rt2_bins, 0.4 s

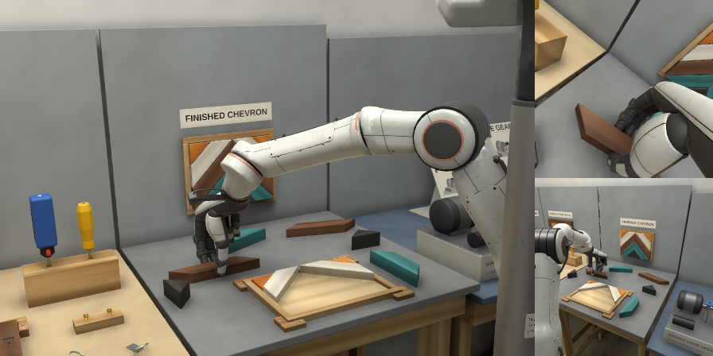R 567 524 29, 3 1 -100, 93 37 3, 38, tips 21 35 177, 34 95 179, 9 95 179, -14 58 94, -31 55 85. Base. Camera -673 541 533, 96 -11 -24, -12 -99 -3

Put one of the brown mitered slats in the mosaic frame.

0 128 128 135 128 128 128 213 129 134 127 127 126 127 128 126 127 128 128 124 129 129 124 128 128 128
